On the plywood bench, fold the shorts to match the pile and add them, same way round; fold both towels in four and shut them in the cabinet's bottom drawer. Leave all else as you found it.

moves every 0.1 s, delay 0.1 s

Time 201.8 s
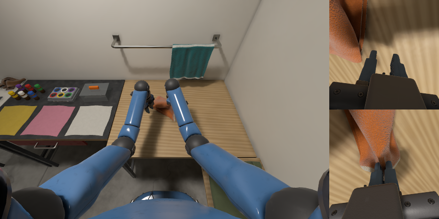C552 R517670389514597522554474580008e533631302 L473676386508599512446514417029e455634301 E500552

R497496496500501503500 L481493493502489500508
R497496495499502504500 L479491492503486499500
R496496495499503504500 L478491491503485499503
R496496495500503503500 L478492491503485500500
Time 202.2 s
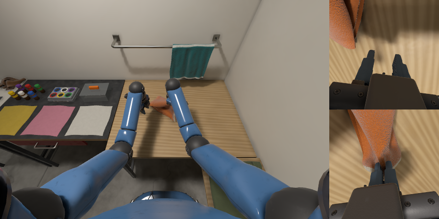C552 R516669387511597521557476579008e534632302 L466673383506598517461518410037e452638297 E500552

R495496495500502503500 L480493491503485500503
R495497495500502504500 L482495491503485500500
R495497495500503504500 L485496491502486499503
R495498495500504503500 L488498492501487496500
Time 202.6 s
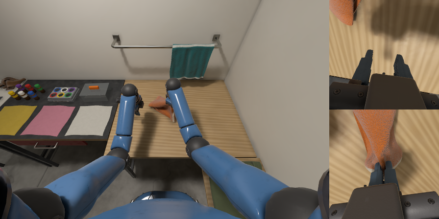C552 R514667385507598521561479577008e534633300 L456670379502597522483522404043e449642291 E500552

R495498495500505503500 L491500492501488493503
R494498494499507503500 L493500491500490490500
R494498494499508503500 L494500491499491489500
R494498495500508502500 L494500492499491488500
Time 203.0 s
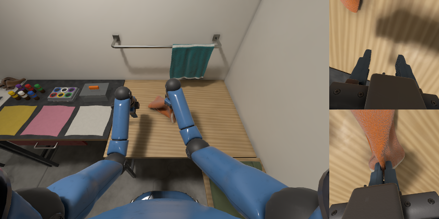C552 R511667383504598520567482572008e534634299 L452670375508597524503524403049e446645287 E500552

R493499495500508502500 L495500492500491488505
R492499494500508503500 L495500492500491488500
R492499494499508503500 L496500492500491488500
R492499494499508502500 L496500492500491488500
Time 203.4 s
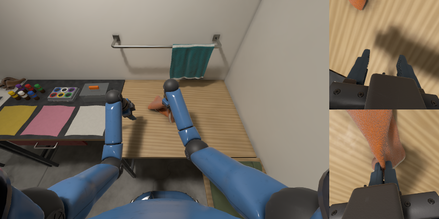C552 R508666381503598520576485563008e533634298 L450670371522594526521521405054e442647283 E500552

R491499494500508502500 L496501492499491487505
R491499495500508503500 L497501493499490487500
R490499495500508503500 L498501493500490488500
R490499495500508503500 L498500493500491488500
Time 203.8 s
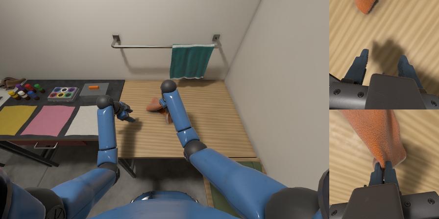C552 R505666378502598518584488554008e531635297 L448671368536589529538514409059e439649278 E500552

R490499495499508502500 L499501492499491488505
R489499496499508502500 L500501492499491488500
R488499497500508502500 L500501492500491488500
R488499497500509502500 L500500493502490490500
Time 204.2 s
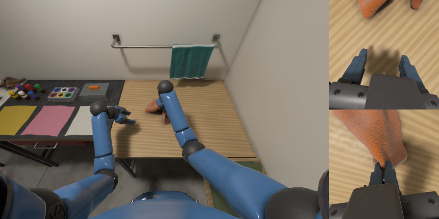C552 R500666377501598517590492543008e529634297 L447671365547581534553505415064e438651272 E500552

R488499497499510502500 L502501493505489492505
R487499496498511502500 L503502493506488494500
R485499496498512502500 L504502493507487495503
R484499497498513501500 L506503493507487495500
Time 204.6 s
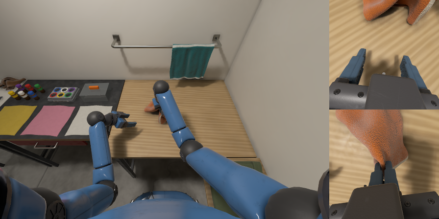C552 R494666375500599516595495530008e527633298 L448672362550572547567502426069e440654261 E500552

R483499497498513501500 L507504493507488495503
R482499497499512501500 L508504493507487496500
R481500497499512502500 L509504492507487496500
R479499497498512502500 L511504492507487495500
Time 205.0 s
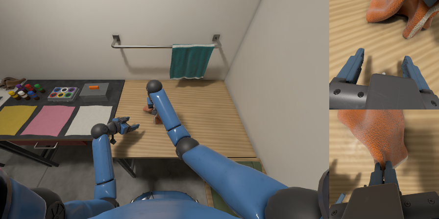C552 R487666374502599513599497511008e522630299 L451673359544563564581504441075e444656246 E500552

R479499497498512501500 L512504492507487495505
R478499498498512501500 L513506491507487496500
R478499498499512502500 L513506491507488496500
R478499498499512502500 L513505492507489495500
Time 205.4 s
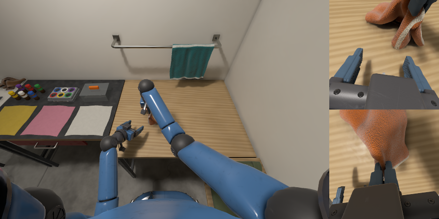C552 R477666373502600509600499493008e517625301 L456676355533553578591503459080e446655231 E500552

R481500498498510501500 L512504493506490496504
R485499499499507501500 L509503494505492497500
R490500499500505501500 L507502496503495498500
R496500500500503500500 L504501498501497499500
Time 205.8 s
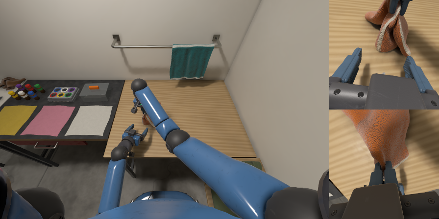C552 R469665372502600507598500478008e512620303 L461678352523544587596500474084e444653221 E500552

R499499500 L501500500501499500500
L500500500
hold
L500499500
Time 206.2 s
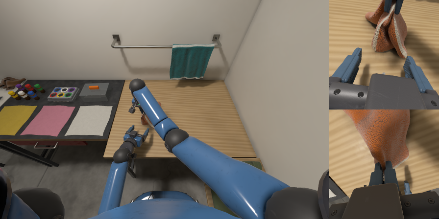C552 R467665372502600507597500476008e511620303 L462678351522542588597500476084e443653220 E500552

hold
R501500500
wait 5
L501500502
L503499504500500500503
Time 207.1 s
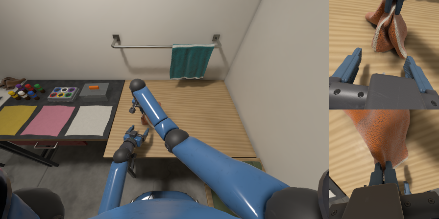C552 R467666372502600507597500476008e511620303 L462678352522542588597500476084e443653220 E500552

L504499507
L505499509500500500507
L506499511
L506499512500500500506
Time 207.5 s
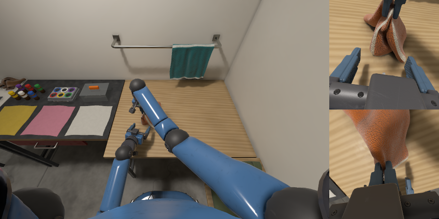C552 R467666372502600507597500476008e511620303 L464678355522542588597500476091e443654223 E500552

L505499512
L505500512
L505500513
L504499513
